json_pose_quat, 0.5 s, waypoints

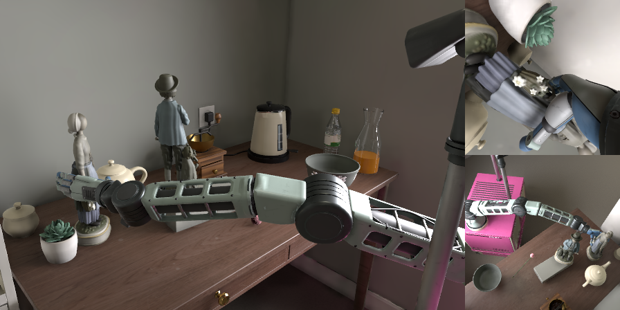R 489 947 167, 93 36 -1, -36 93 0, 81, tips 13 -17 99, 18 96 101, 3 97 102, -11 97 98, -23 95 81. Camera -424 552 602, 93 1 -36, 2 -100 2
{"arm": {"position": [0.489, 0.947, 0.167], "rotation": [0.692, -0.128, 0.699, 0.129], "gripper": 0.081, "thumb": [0.013, -0.017, 0.099], "index": [0.018, 0.096, 0.101], "middle": [0.003, 0.097, 0.102], "ring": [-0.011, 0.097, 0.098], "little": [-0.023, 0.095, 0.081]}}

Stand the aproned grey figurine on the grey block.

{"arm": {"position": [0.495, 0.950, 0.168], "rotation": [0.692, -0.128, 0.698, 0.130], "thumb": [0.013, -0.014, 0.102], "index": [0.018, 0.090, 0.104], "middle": [0.003, 0.091, 0.105], "ring": [-0.011, 0.093, 0.101], "little": [-0.023, 0.086, 0.087]}}
